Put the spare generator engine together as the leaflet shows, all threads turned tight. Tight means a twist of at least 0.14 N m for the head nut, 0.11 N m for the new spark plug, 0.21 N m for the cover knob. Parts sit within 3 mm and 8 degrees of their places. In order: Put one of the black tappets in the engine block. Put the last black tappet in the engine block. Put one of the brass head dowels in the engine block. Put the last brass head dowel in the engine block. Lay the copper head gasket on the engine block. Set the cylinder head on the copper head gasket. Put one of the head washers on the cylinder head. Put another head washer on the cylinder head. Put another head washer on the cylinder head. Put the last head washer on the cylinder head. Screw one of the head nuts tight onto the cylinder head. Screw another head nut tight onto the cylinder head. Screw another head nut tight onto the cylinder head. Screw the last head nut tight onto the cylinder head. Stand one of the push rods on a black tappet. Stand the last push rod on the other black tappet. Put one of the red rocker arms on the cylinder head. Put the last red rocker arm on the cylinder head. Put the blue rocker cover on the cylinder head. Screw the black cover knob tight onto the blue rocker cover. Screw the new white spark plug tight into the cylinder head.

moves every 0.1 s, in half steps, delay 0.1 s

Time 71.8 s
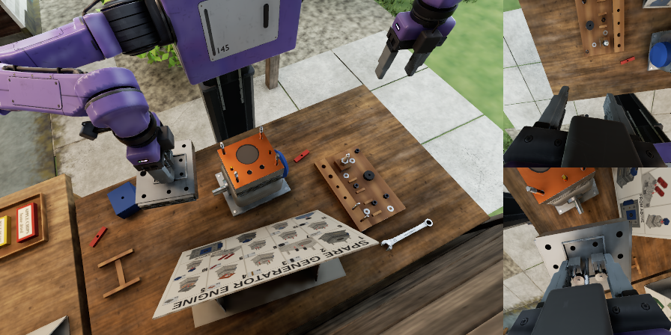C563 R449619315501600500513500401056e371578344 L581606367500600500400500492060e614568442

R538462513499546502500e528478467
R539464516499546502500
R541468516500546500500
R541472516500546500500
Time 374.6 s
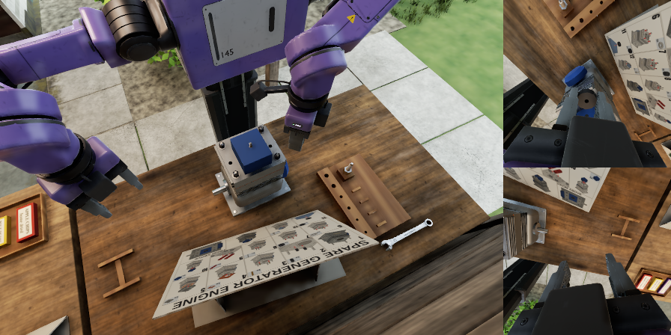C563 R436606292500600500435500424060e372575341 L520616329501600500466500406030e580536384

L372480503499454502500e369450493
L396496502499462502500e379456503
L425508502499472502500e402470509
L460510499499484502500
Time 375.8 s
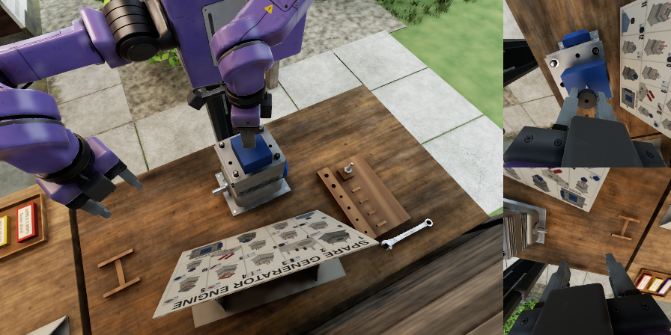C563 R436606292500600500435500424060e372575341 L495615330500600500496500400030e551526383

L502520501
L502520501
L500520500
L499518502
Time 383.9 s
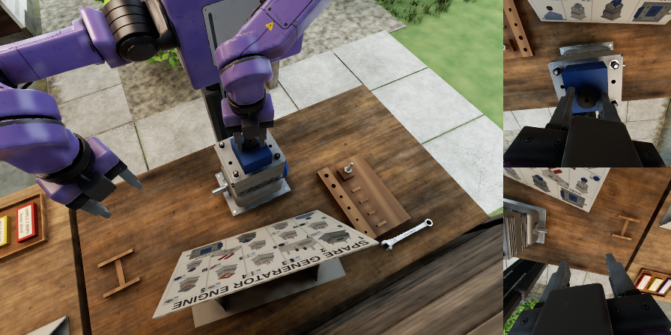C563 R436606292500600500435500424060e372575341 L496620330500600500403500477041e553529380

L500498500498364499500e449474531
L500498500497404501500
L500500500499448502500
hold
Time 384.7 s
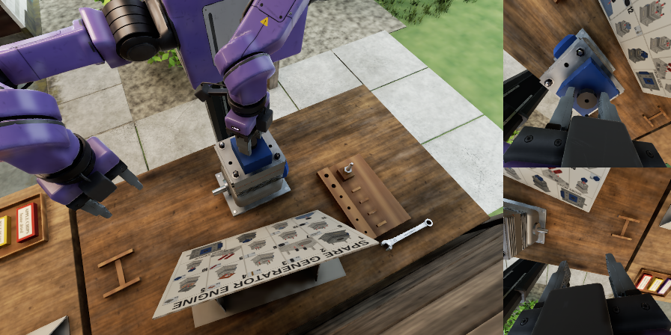C563 R436606292500600500435500424060e372575341 L496620330500600500453500412041e543524385

hold
L502500501500500500492
hold
L502500501501500498492
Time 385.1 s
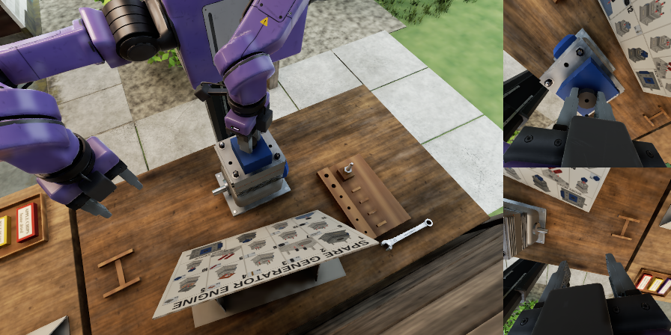C563 R436606292500600500435500424060e372575341 L496620330500600500453500412029e543524385

hold
L502500501500526500500
L502500501500570500500
L502500501500612500500e553526469
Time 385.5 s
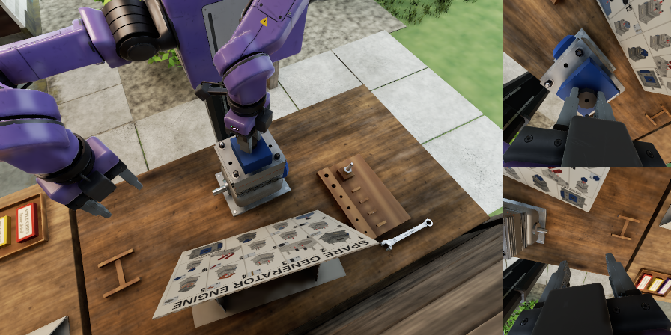C563 R436606292500600500435500424060e372575341 L496620330500600500447500415028e543524385

L502500501500634500500
L502500501500640500500e564544461
L500500500500642500500
L500500500500642500500e559554463
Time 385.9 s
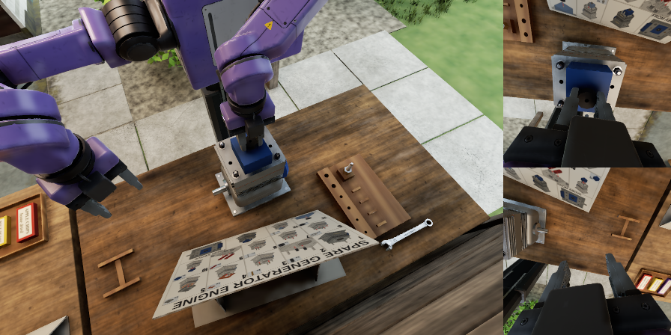C563 R436606292500600500435500424060e372575341 L496620330500600500403500475029e552529380

L500500500500644500500
L500500500500644500500e552560467
L500500500500644500500
L500500500500642500500e542564470
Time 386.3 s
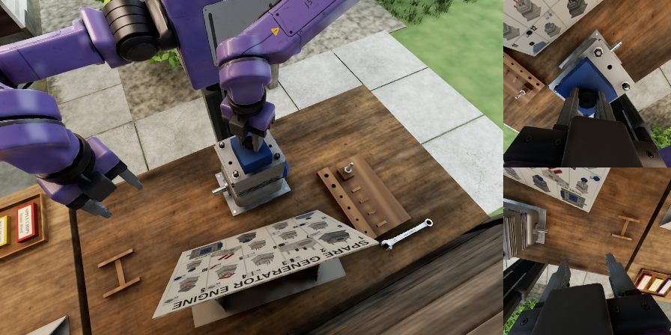C563 R436606292500600500435500424060e372575341 L496620330500600500417501556029e562538374

L500500500500642500500
L500500500500642500500e532568473
L499500502500642500500
L499500502500642500500e524568479
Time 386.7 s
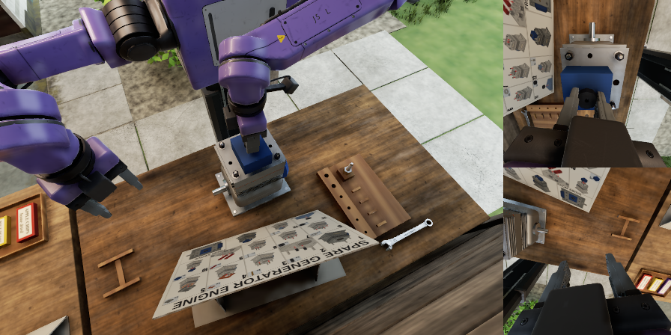C563 R436606292500600500435500424060e372575341 L496620330500600500486500599028e568549369

L499500502500644500500
L499500502500644500500e515568482
L499500502500644500500e510570482
L499500502500642500500
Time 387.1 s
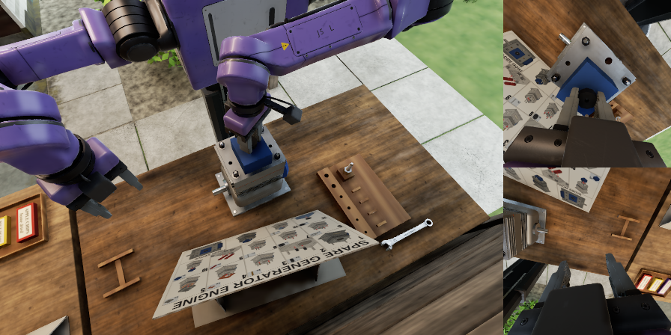C563 R436606292500600500435500424060e372575341 L496620329500600500564500577028e571560366

L499500502500642500500e503570486
L499500502500642500500
L499500502500644500500e499568491
L499500502500644500500e496568492
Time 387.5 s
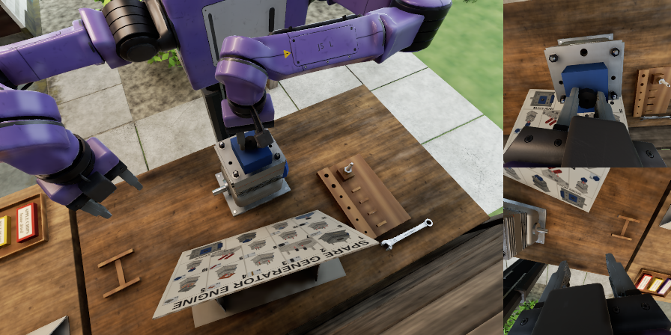C563 R436606292500600500435500424060e372575341 L496620329500600500600500504028e572571363

L499500502500644500500
L501500503500644500500e489570496
Re499504497 L501500503500644500500
L501500503500642500500
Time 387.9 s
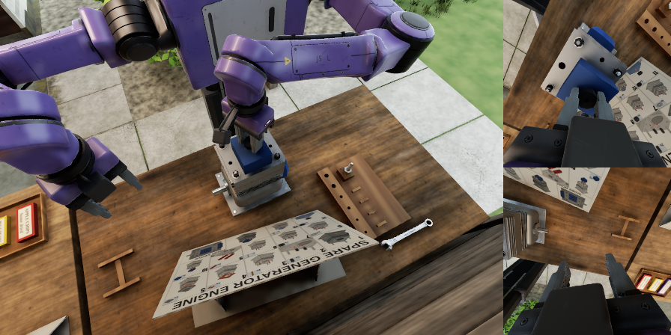C563 R436606292500600500435500424060e372575341 L496620329500600500570500428028e571582362

L501500503500642500500
L501500503500642500500e477556500
L501500503500644500500
L502500501500618500500
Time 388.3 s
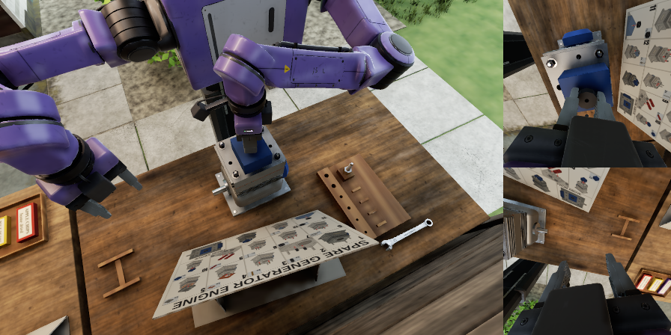C563 R436606292500600500435500424060e372576341 L496620330500600500494500400028e568593362

L502500501500574500500
hold
hold
hold
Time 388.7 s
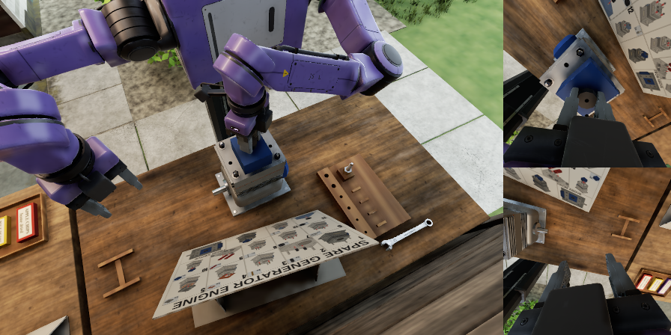C563 R436606292500600500435500424060e372575341 L496620330500600500453500412028e566598362

hold
L502500501500500500512
hold
hold
hold
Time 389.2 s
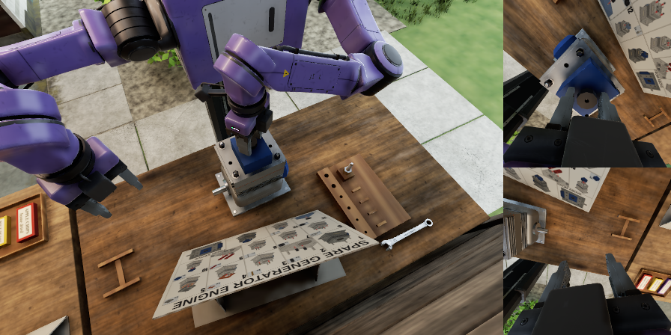C563 R436606292500600500435500424060e372575341 L496621330500600500452500412040e566598362

L500498500500474500500
L500498500500430500500e510476497
L500500500500388500500
L499500502500366500500e522454499
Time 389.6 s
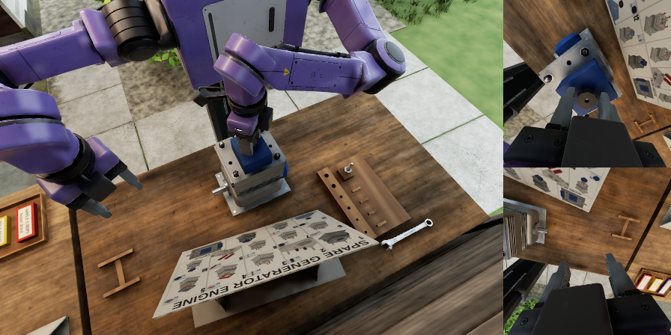C563 R436606292500600500435500424060e372576341 L496620330500600500473500404040e566597362

L500500500500360500500
L500498500500358500500e519442500
L500500500500358500500
L499498502500356500500e514436503
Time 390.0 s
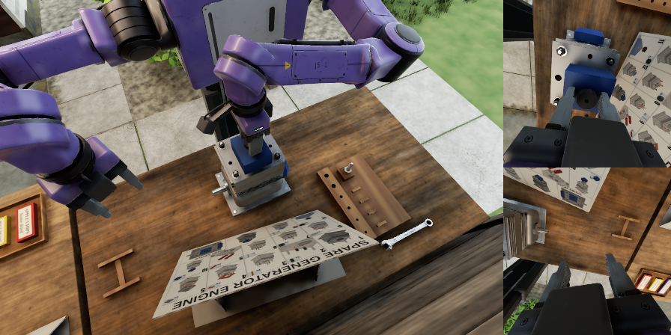C563 R436606292500600500435500424060e372575341 L496621330500600500552500414040e570588362

L500500500500356500500
L500498500500356500500e512434508
L500500500498358499500
L500498500498358499500e503438510
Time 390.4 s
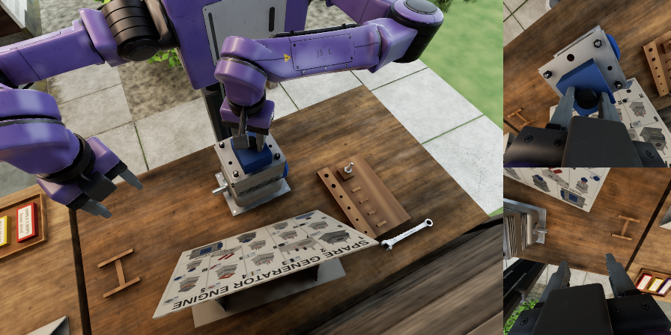C563 R436606292500600500435500424060e372575341 L496621330500600500598500481040e572577363

L500498500500358500500
L502498501499358502500e498438512
L502500501499356502500
L502500501500356500500e490436516
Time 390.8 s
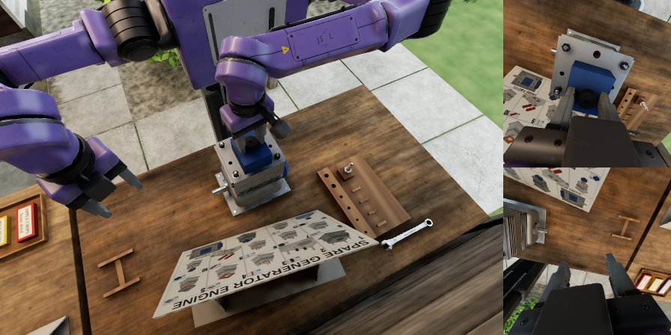C563 R436606292500600500435500424060e372576341 L496620330500600500580500560040e572565364

L500500500500356500500
L500500500500358500500e482438517
L500498500500358500500
L499498502500358500500e476438521
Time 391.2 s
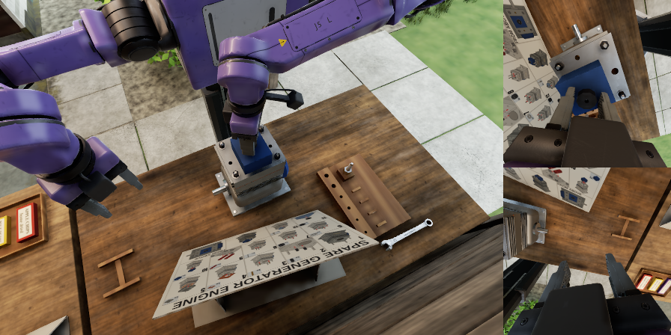C563 R436606292500600500435500424060e372576341 L496621330500600500508500600040e570554367

L500498500500358500500
L500500500500358500500e468442525
L500500500500356500500
L500500500500356500500e460444531
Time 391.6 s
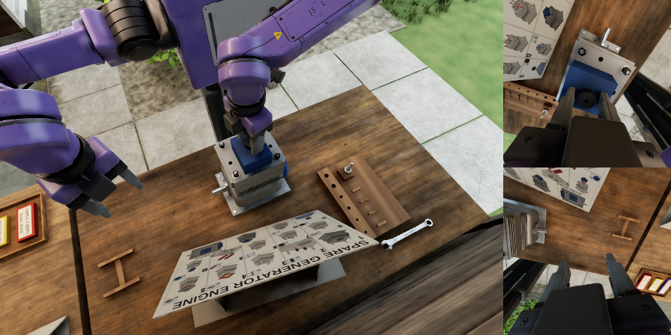C563 R436606292500600500435500424060e372575341 L496620330500600500432500573040e565543371

L502498501500358500500
L502498501500358500500e453448533
L502498501500358500500
L500500500500358500500e443454536
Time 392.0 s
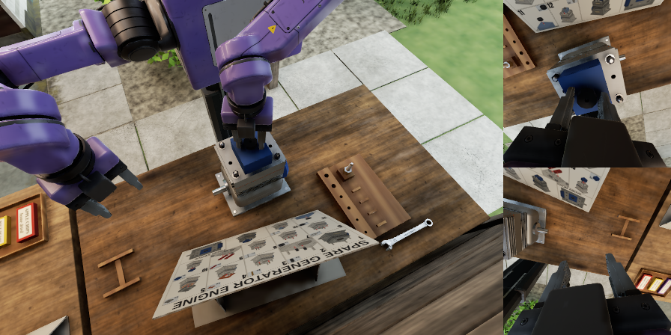C563 R436606292500600500435500424060e372576341 L496620330500600500400500498040e557534377

L500500500498358499500
L500500500498356499500e438464538
L500500500498382499500
L500500500499426502500
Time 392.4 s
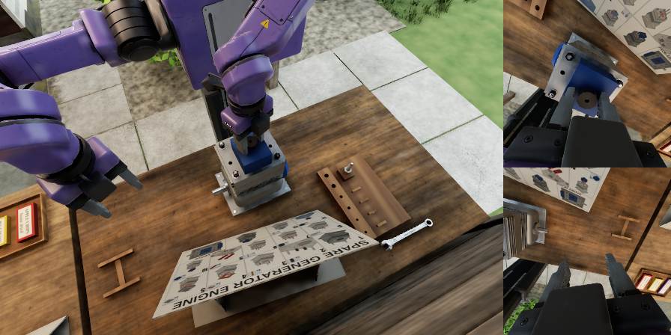C563 R436606292500600500435500424060e372576341 L496620330501600500434500424040e547526383

hold
hold
hold
hold
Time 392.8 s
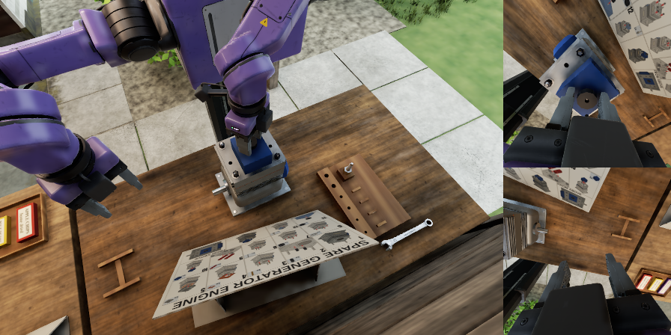C563 R436606292500600500435500424060e372576341 L496621330500600500453500412040e543524385

L499498502500500500492
hold
L500500500500500500492
hold
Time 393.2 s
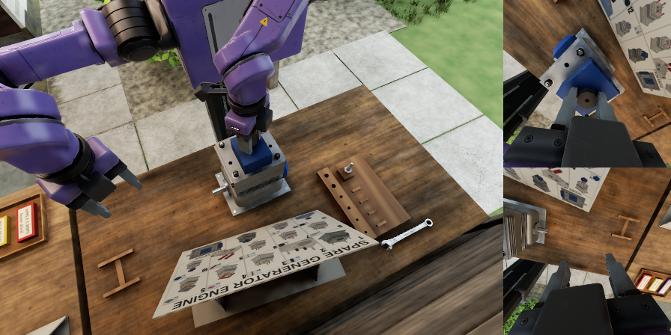C563 R436606292500600500435500424060e372576341 L496620330500600500453500412029e543524385

L502500501500502500492
hold
L502500501500508500500
L502500501500546500500
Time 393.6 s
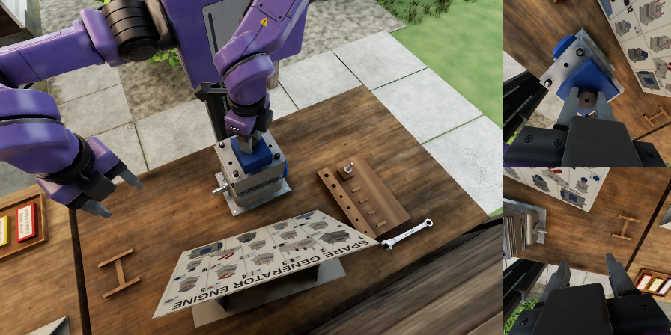C563 R436606292500600500435500424060e372576341 L496620330500600500452500412028e543524385

L502500501500590500500
L502500501500626500500e558532465
L502500501500640500500
L500500500500642500500e565548459
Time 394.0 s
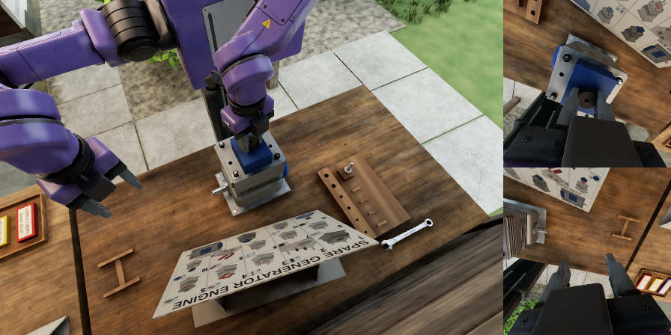C563 R436606292500600500435500424060e372576341 L496620330500600500415500447028e548526383

L500500500500642500500
L500500500500642500500e557556463
L500500500500644500500
L500500500500644500500e547562467
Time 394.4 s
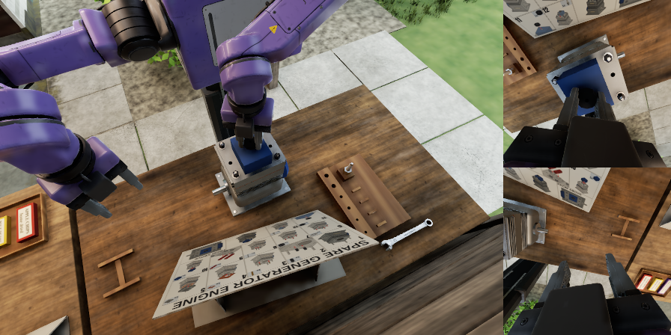C563 R436606292500600500435500424060e372576341 L496620330500600500404500527028e559534376

L500500500500644500500
L500500500500642500500e538566471
L500500500501642498500
L499500502500642500500e528568474
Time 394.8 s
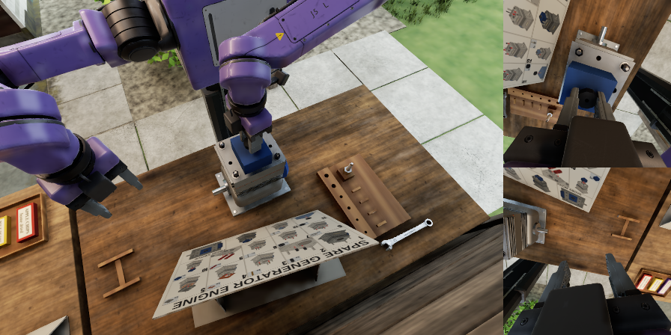C563 R436606292500600500435500424060e372576341 L496620330500600500456500590028e566545371

L499500502500644500500
L499500502500644500500e520570477
L499500502500644500500
L499500502500642500500e511572480
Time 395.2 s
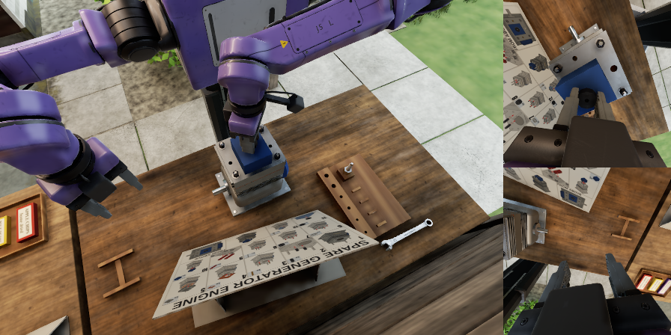C563 R436606292500600500435500424060e372576341 L496620330500600500537500593028e570556367

L499500502500642500500
L499500502500642500500e506568487
L499500502500644500500
L499500502500644500500e499570489
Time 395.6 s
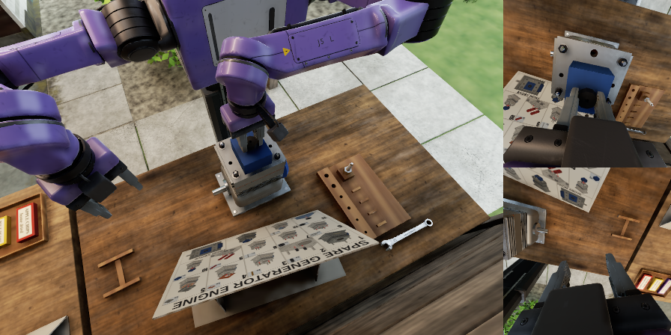C563 R436606292500600500435500424060e372576341 L496621329500600500594500535028e572567364

L499500502500644500500
L499500502500642500500e494570492
L499500502500642500500
L501500503500642500500e485566495
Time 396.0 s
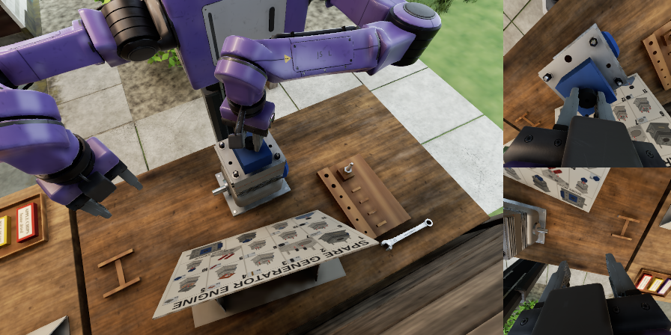C563 R436606292500600500435500424060e372575341 L496621329500600500589500453028e572578362

L501500503500644500500
L501500503500644500500e481568500
L501500503500644500500
L501500503500644500500
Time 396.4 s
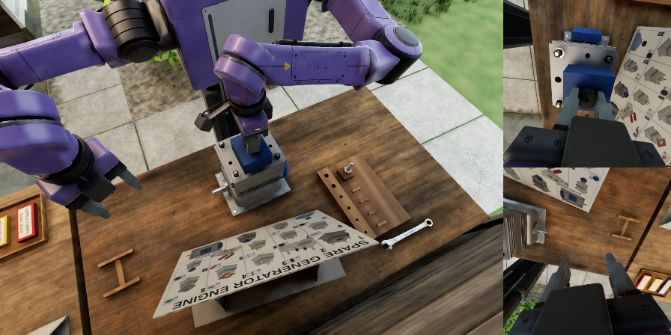C563 R436606292500600500435500424060e372576341 L496621330500600500524500403028e570589362

L502500501500636500500e476550502
L502500501500596500500
L502500501500550500500
L502500501500516500500
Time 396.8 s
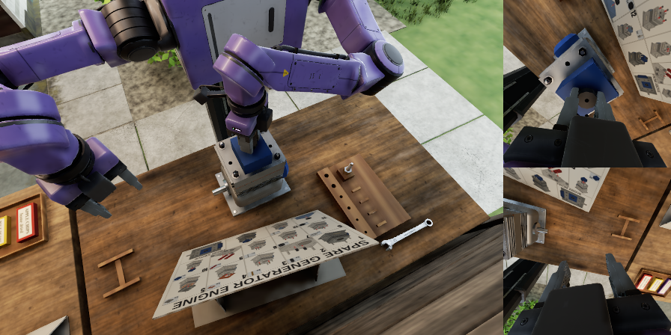C563 R436606292500600500435500424060e372576341 L496621330500600500455500410028e566598362

hold
hold
hold
L502500501500500500512
hold
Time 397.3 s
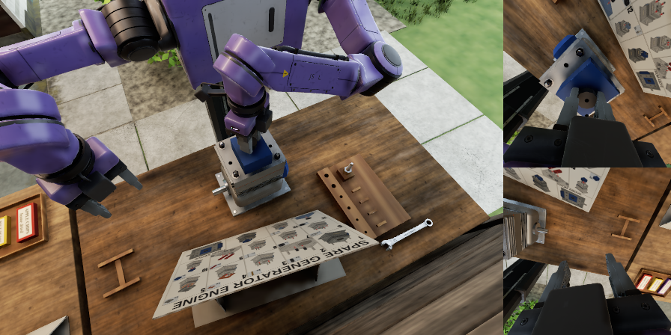C563 R436606292500600500435500424060e372576341 L496621330500600500452500412028e566599362

hold
hold
L500500500500474500500
L500500500500430500500e510476497
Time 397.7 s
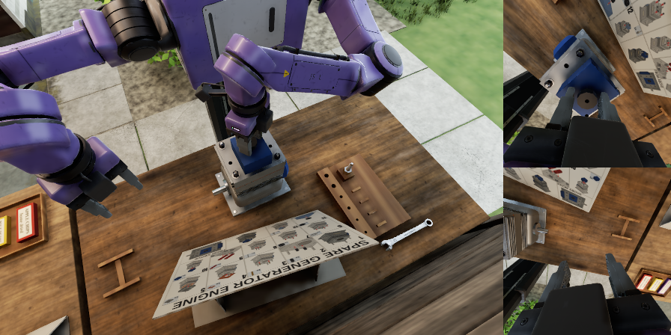C563 R436606292500600500435500424060e372576341 L496621330500600500452500412040e566599363

L500500500500388500500
L499500502500366500500e518448496
L500498500500358500500
L500498500500358500500e519440500
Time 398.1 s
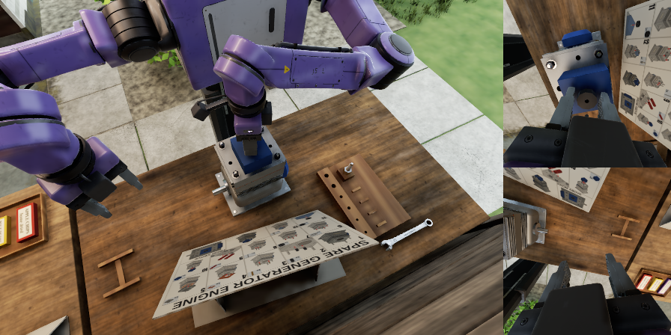C563 R436606292500600500435500424060e372576341 L496621330500600500512500401040e568593362

L500498500499356502500
L500500500499358502500e514442503
L500500500500358500500
L500500500500358500500e507440504
